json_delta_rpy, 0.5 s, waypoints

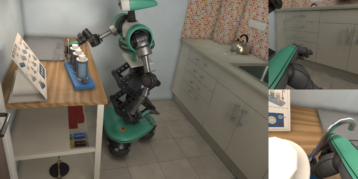R 531 46 914, 18 31 -93, 88 -48 1, 7, tips 14 31 125, 15 62 125, 7 44 74, -10 40 66, -21 39 60. L -112 350 506, -77 32 -55, 60 64 -48, 96, tips 15 12 123, 21 -106 124, 4 -106 125, -13 -107 122, -28 -104 102. Base. Camera 611 1662 1532, -32 -82 -47, -95 30 12

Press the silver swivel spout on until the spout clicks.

{"right": {"position": {"x": -31.8, "y": -31.9, "z": 10.9}, "rotation": {"roll": -0.3, "pitch": 0.4, "yaw": 0.0}, "grip": 0.19, "thumb": {"thumb_x": 0.6, "thumb_y": -9.8, "thumb_z": -1.0}, "index": {"index_x": -0.2, "index_y": 11.0, "index_z": 0.0}, "middle": {"middle_x": 0.1, "middle_y": 0.1, "middle_z": -0.8}, "ring": {"ring_x": -0.1, "ring_y": 0.0, "ring_z": -0.7}, "little": {"little_x": 0.6, "little_y": 0.2, "little_z": -0.4}}, "left": {"position": {"x": 0.2, "y": 0.0, "z": -0.2}}, "base": {"forward": 0.0, "left": -0.1, "turn_left": 0.0}}
